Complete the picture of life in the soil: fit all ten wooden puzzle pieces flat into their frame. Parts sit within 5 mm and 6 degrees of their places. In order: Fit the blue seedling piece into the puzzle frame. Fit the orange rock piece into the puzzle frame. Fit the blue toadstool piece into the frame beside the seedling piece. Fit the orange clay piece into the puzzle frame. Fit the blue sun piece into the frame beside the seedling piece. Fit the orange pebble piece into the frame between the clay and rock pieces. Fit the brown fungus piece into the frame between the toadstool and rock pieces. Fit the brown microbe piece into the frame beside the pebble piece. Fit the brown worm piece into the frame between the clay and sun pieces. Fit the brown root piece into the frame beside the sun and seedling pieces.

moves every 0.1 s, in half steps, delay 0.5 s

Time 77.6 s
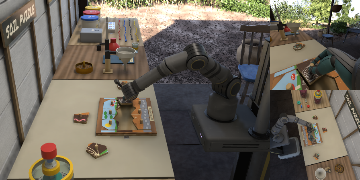C527 R496681579453573549572500569002t512528605i513548606m506538553e564604527

R498514501
R498516501
R500516500501500502500
R500516500
R501512502
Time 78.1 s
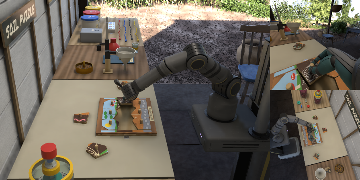C527 R496681579453573549572500569002t513528605i513548606m506538553e564604528

R499508503t501507498i501493498
R499506503t500502499i500498499
Rt500499500i500501500
Rt500499500i500501500
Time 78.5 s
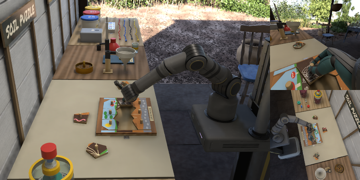C527 R496683579452573549572501569002t513528604i513548606m506538552e563605527

Rt500498500i500502500
Rt500498500i500502500
Rt500495500i499507500m500500501
Rt500494500i499508500m500500502
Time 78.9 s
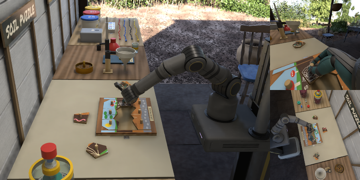C527 R496685579452572549572501569003t513528604i513548606m506538552e563606527

R501500502t500496500m500499506
Rm500499504
Rt500499500m499499506
R500496500
R501486502m500500504
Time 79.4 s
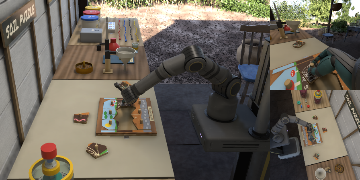C527 R496685579452572549572501569008t513524604i513552606m506538553e562606527

R501472506497498499500
R502454519497488497500
R504444540492476492500
R508446569490456487500
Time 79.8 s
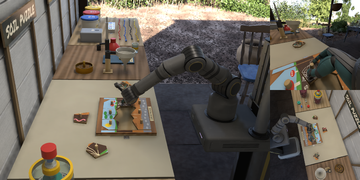C527 R496685579452572549572501569015t513521604i512559606m506536558e562606527

R511456596488438481500
R513470616489422479500
R514480627491414480500
R516488633495408483500e539462570
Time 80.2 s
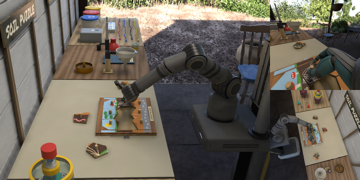C527 R496682580451573548571501570015t513520604i512559606m506536562e564603528

R515494635497406488500
R515498635499404494500
R516500637500404500500
R518502636500404504500
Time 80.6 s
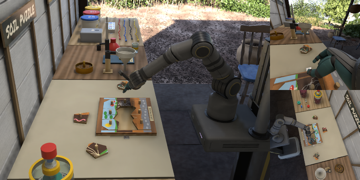C527 R497675592447579529549501587015t513520604i512559606m506536562e572593537

R517504634498406510500
R516508628495412513500
R515512615492422517500
R513518595489436516500
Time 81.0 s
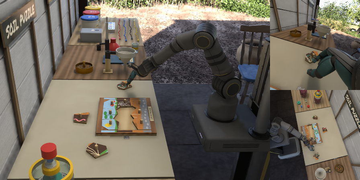C527 R498674612446584500501501600015t513520604i512559606m506536562e576588548

R512520573490450513500
R507522547493466509500
R505520526494480507500
R501514513
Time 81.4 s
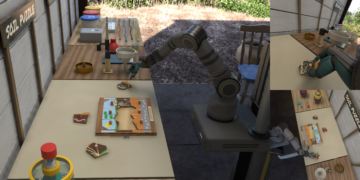C527 R500674631450582473453501588015t513520604i512559606m506536562e567596562

hold
R499504503
hold
hold
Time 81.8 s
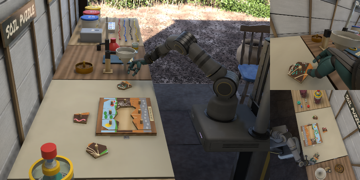C527 R502676644456577454429500570015t513520604i512559606m506536562e563608580

hold
hold
R487510484
R473522468
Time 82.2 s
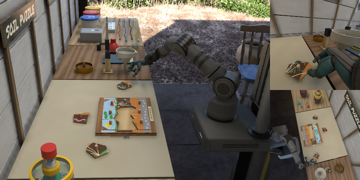C527 R503678645456576451426500567015t513520604i512559606m506536562e563611584

R458532453502500499500
R453538446e476508469
R457534451
R466528462t500503500i500495500
R479518476t500505500i501493500
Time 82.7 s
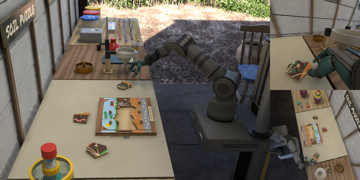C527 R502679645456576451426500567015t513520604i512559606m506536562e563611584

R491514489t500505500i501493500
Rt500504500i501493500
Rt500504500i501493500
Rt500504500i501493500
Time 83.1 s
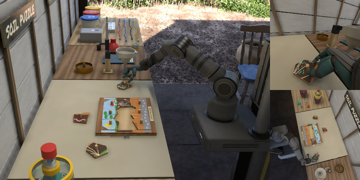C527 R495684637456576452426500567015t513520604i512559606m506536562e560612580

Rt500504500i501494499
Rt500503499i500494498
Rt500507497i501491496m500500498
Rt500509497m500500497
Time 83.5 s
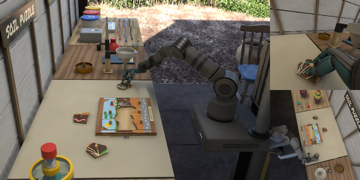C527 R493687635456576452426500567006t513525604i513550606m506536562e558613579

Rt501511497i502491497
Rm500500497
R500490500t501509498
R499478498
R499458494501502497500i501489497m500500497
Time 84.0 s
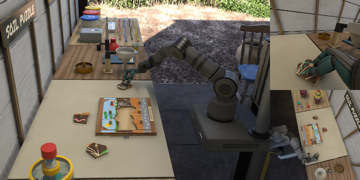C527 R493687635456576452426500567003t513526605i513547606m506536562e558613579

R500442485503504497500
R500432461506514493500
R503434431510524489500i501490496m500500498
R505444395513536486500
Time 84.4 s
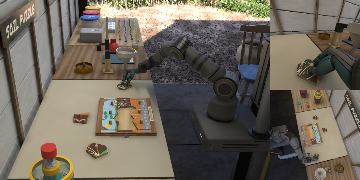C527 R493687635456576452426500567002t513528604i514547606m506537558e558613579

R507458366514546483500
R512472347511552484500m500501499e592410375
R515484339507556486500
R517494338503558492500e601440437
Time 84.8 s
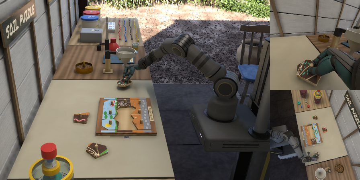C527 R493679633456577454428500569002t513527605i514547606m506537555e560607574

R515498339501558497500e589456464
R513500339501556506500
R513506339498556512500
R516516347496554517500
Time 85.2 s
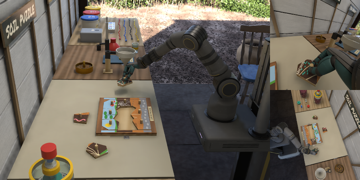C527 R494672616454584470444500583003t512527605i513547606m506537554e570592556

R516522360498550520500
R512532386500540520500
R508540414501530517500
R506542447498518512500
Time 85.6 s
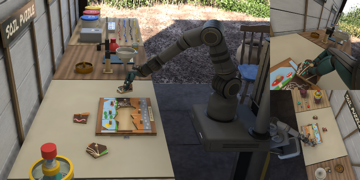C527 R495671591449585485472500596003t512527605i513547606m506538553e584584547

R503540472499510507500
R502530488
R500520496
hold
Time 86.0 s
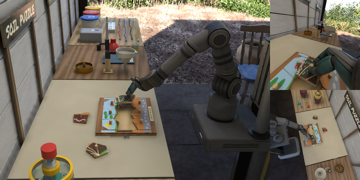C527 R497673569439579500499500600003t512527605i513547606m506538553e585585539

R498504501
hold
R499500503
hold
